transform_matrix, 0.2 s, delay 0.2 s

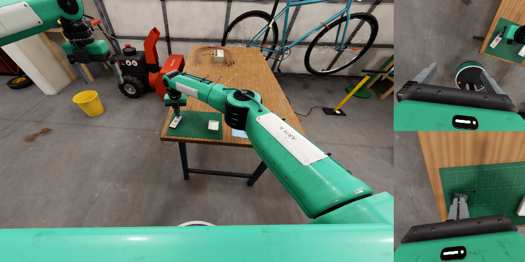R 731 103 38, -1 -1 -100, 0 -100 1, 4. L 609 333 313, 0 0 -100, 0 -100 0, 110. Camera 134 2 573, 66 -1 -75, -1 -100 0
right matrix: 1.000 -0.001 -0.008 0.731 -0.001 -1.000 -0.006 0.103 -0.008 0.006 -1.000 0.038; gripper: 0.004
left matrix: 1.000 -0.001 -0.002 0.609 -0.001 -1.000 -0.002 0.333 -0.002 0.002 -1.000 0.313; gripper: 0.110

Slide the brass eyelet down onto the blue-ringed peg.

right matrix: 1.000 -0.001 -0.007 0.731 -0.001 -1.000 -0.005 0.102 -0.007 0.005 -1.000 0.035; gripper: 0.000
left matrix: 1.000 -0.001 -0.001 0.609 -0.001 -1.000 -0.001 0.333 -0.001 0.001 -1.000 0.314
